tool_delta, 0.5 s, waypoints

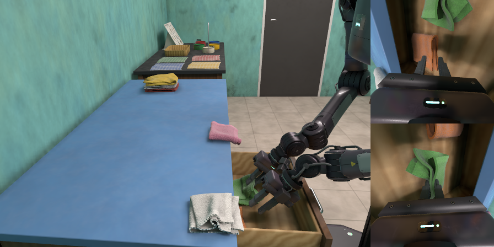R 217 621 836, -61 79 7, -78 -62 9, 11. L 202 600 685, -65 75 8, 75 66 -9, 30. Base. Camera 1285, -2 41 91, 100 4 0

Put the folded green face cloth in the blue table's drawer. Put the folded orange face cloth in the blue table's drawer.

R499500513500500500494 L500500500500500500500 B500500500
